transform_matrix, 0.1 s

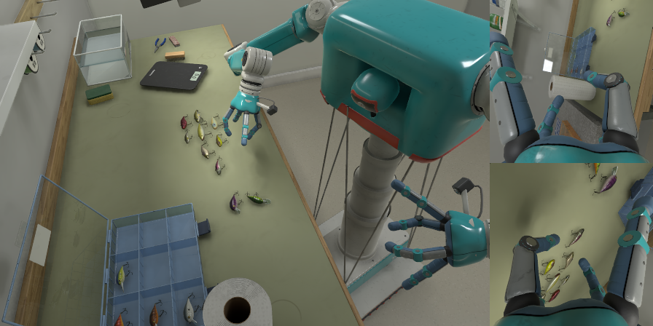R 417 -210 107, 45 12 -88, 81 -48 35, 44, tips 0 -32 123, 95 0 110, 0 26 124, -95 0 110. L 449 338 268, 60 -74 -31, -79 -50 -36, 46, tips 0 33 124, 96 0 109, 0 -27 124, -96 0 109. Camera 813 495 801, -35 -61 -71, -83 56 -7
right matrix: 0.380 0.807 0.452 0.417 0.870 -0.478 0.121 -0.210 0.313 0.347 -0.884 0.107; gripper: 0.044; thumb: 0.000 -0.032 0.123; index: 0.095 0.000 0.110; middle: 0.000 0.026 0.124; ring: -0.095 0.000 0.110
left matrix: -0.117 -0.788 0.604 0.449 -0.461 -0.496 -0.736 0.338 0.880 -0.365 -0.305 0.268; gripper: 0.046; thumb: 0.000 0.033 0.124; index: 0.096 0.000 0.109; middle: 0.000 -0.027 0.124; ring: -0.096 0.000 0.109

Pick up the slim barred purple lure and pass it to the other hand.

right matrix: 0.383 0.810 0.443 0.419 0.881 -0.465 0.089 -0.210 0.278 0.356 -0.892 0.102; gripper: 0.029; thumb: 0.000 -0.026 0.121; index: 0.096 0.000 0.109; middle: 0.000 0.014 0.120; ring: -0.096 0.000 0.109
left matrix: -0.118 -0.788 0.604 0.449 -0.461 -0.496 -0.736 0.338 0.880 -0.365 -0.304 0.268; gripper: 0.031; thumb: 0.000 0.027 0.122; index: 0.095 0.000 0.110; middle: 0.000 -0.015 0.120; ring: -0.095 0.000 0.110
